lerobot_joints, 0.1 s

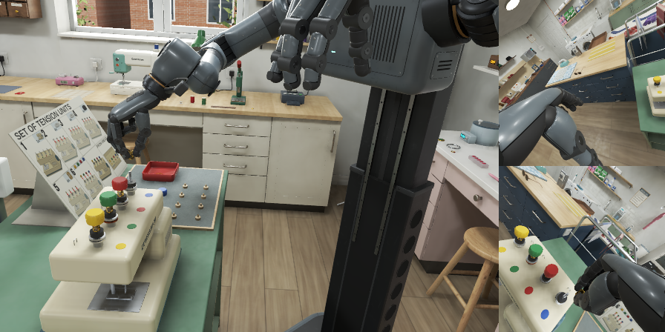R joints 25 55 -44 116 20 -81 78, 568 -234 285, 0 0 -100, 93 -37 0, 4, tips 16 36 123, 24 56 125, 6 57 125, -13 42 58. L joints 37 67 -12 127 61 -95 48, 549 258 541, 0 0 -100, -100 0 0, 96, tips 17 13 122, 29 -106 123, 6 -107 125, -18 -107 121. Torso joints 866. Camera 858 515 597, -59 -70 -40, -78 62 6
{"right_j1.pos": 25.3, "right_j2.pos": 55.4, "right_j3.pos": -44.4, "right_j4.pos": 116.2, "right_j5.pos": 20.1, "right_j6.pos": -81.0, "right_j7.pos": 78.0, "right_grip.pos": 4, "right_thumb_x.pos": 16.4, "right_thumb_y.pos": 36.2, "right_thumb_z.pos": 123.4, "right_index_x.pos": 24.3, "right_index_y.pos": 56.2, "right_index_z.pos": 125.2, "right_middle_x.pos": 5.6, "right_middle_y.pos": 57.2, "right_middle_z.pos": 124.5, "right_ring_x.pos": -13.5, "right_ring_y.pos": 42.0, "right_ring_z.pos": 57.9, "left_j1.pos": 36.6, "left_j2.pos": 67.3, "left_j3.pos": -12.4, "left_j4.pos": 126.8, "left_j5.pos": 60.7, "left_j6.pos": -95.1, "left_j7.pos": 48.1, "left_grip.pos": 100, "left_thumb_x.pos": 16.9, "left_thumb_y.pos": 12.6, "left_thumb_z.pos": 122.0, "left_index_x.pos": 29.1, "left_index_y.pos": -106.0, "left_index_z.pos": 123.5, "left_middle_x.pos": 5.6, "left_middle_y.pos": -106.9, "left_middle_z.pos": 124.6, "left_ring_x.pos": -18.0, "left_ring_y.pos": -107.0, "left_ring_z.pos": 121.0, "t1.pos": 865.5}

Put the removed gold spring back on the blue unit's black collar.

{"right_j1.pos": 25.9, "right_j2.pos": 53.0, "right_j3.pos": -46.2, "right_j4.pos": 113.4, "right_j5.pos": 17.9, "right_j6.pos": -79.9, "right_j7.pos": 78.7, "right_grip.pos": 0, "right_thumb_x.pos": 16.9, "right_thumb_y.pos": 42.1, "right_thumb_z.pos": 121.6, "right_index_x.pos": 24.4, "right_index_y.pos": 51.6, "right_index_z.pos": 123.8, "right_middle_x.pos": 5.6, "right_middle_y.pos": 55.2, "right_middle_z.pos": 123.7, "right_ring_x.pos": -13.4, "right_ring_y.pos": 42.0, "right_ring_z.pos": 58.1, "left_j1.pos": 36.6, "left_j2.pos": 67.3, "left_j3.pos": -12.4, "left_j4.pos": 127.0, "left_j5.pos": 60.8, "left_j6.pos": -95.3, "left_j7.pos": 48.3, "left_grip.pos": 100, "left_thumb_x.pos": 16.8, "left_thumb_y.pos": 12.6, "left_thumb_z.pos": 122.0, "left_index_x.pos": 29.1, "left_index_y.pos": -106.0, "left_index_z.pos": 123.5, "left_middle_x.pos": 5.6, "left_middle_y.pos": -106.9, "left_middle_z.pos": 124.6, "left_ring_x.pos": -18.0, "left_ring_y.pos": -107.0, "left_ring_z.pos": 121.0, "t1.pos": 865.6}
